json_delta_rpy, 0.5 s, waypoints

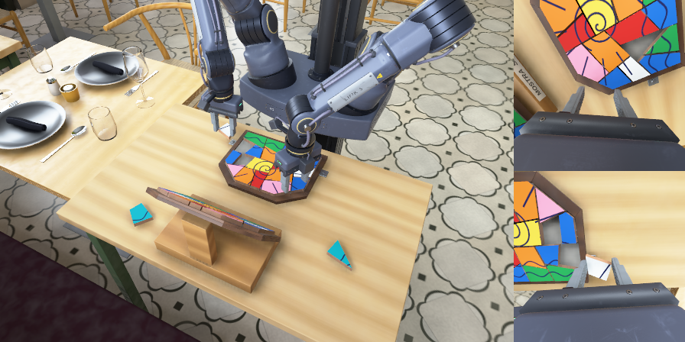R 344 -151 60, 0 0 -100, 12 -99 0, 45. L 434 130 60, 0 -1 -100, -90 44 0, 55. Base. Camera 1048 374 789, -60 -35 -72, -50 87 -1

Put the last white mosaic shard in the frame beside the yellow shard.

{"right": {"position": {"x": 36.1, "y": 60.9, "z": -1.3}, "rotation": {"roll": 0.2, "pitch": -0.1, "yaw": -50.8}, "grip": 0.33}, "left": {"position": {"x": 75.7, "y": 113.9, "z": -4.6}, "rotation": {"roll": 0.0, "pitch": -0.2, "yaw": -13.2}}, "base": {"forward": -0.2, "left": -0.1, "turn_left": 0.0}}
